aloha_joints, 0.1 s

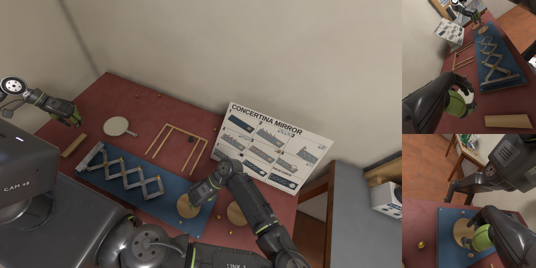R joints 69 76 -82 123 117 -87 -100, 244 -265 91, -2 3 -100, -81 59 3, 14, tips 15 26 125, 15 68 125, 6 44 75, -10 40 66, -21 39 59. L joints 87 104 -89 121 121 -66 -59, 294 359 160, 1 0 -100, -35 94 -1, 22, tips 15 -29 124, 24 -65 125, 6 -66 125, -10 -40 66, -22 -39 60. Torso joints 453. Base. Camera 77 -300 838, 52 18 -84, 41 -91 6
[1.524, 1.808, -1.554, 2.116, 2.111, -1.160, -1.035, 0.22, 0.015, -0.029, 0.124, 0.024, -0.065, 0.125, 0.006, -0.066, 0.125, -0.010, -0.040, 0.066, -0.022, -0.039, 0.060, 1.197, 1.319, -1.437, 2.147, 2.043, -1.520, -1.750, 0.15, 0.015, 0.026, 0.125, 0.015, 0.068, 0.125, 0.006, 0.044, 0.075, -0.010, 0.040, 0.066, -0.021, 0.039, 0.059, 0.453, 0.000, 0.000, 0.000]

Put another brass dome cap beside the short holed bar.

[1.524, 1.808, -1.554, 2.117, 2.110, -1.160, -1.034, 0.22, 0.015, -0.028, 0.124, 0.024, -0.065, 0.125, 0.006, -0.066, 0.125, -0.010, -0.040, 0.066, -0.021, -0.039, 0.060, 1.168, 1.428, -1.426, 2.066, 2.041, -1.593, -1.925, 0.16, 0.015, 0.026, 0.125, 0.015, 0.068, 0.125, 0.006, 0.044, 0.075, -0.010, 0.040, 0.065, -0.021, 0.039, 0.059, 0.453, 0.000, 0.000, 0.000]
